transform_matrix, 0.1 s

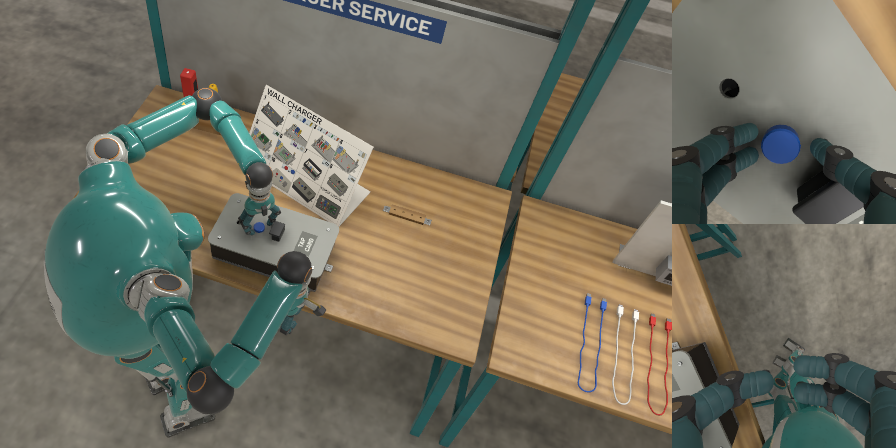R 291 -396 320, 1 0 -100, -83 -56 -1, 15, tips 0 -17 129, 12 15 130, -12 15 130. L 382 22 112, -1 0 -100, 100 -1 -1, 44, tips 0 32 145, 12 -30 146, -12 -30 146. Base. Camera -43 -1037 1737, 32 49 -81, 89 -45 8
right matrix: 0.558 -0.830 0.006 0.291 -0.830 -0.558 0.002 -0.396 0.001 -0.007 -1.000 0.320; gripper: 0.015; thumb: 0.000 -0.017 0.129; index: 0.012 0.015 0.130; middle: -0.012 0.015 0.130
left matrix: 0.008 1.000 -0.010 0.382 1.000 -0.008 -0.002 0.022 -0.002 -0.010 -1.000 0.112; gripper: 0.044; thumb: 0.000 0.032 0.145; index: 0.012 -0.030 0.146; middle: -0.012 -0.030 0.146
base: 0.000 0.000 0.000

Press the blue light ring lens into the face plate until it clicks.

right matrix: 0.558 -0.830 0.005 0.291 -0.830 -0.558 0.003 -0.396 0.001 -0.006 -1.000 0.319; thumb: 0.000 -0.016 0.129; middle: -0.012 0.014 0.130
left matrix: 0.009 1.000 -0.011 0.382 1.000 -0.009 -0.002 0.022 -0.002 -0.011 -1.000 0.112; gripper: 0.047; thumb: 0.000 0.030 0.145; index: 0.012 -0.029 0.146; middle: -0.012 -0.028 0.146
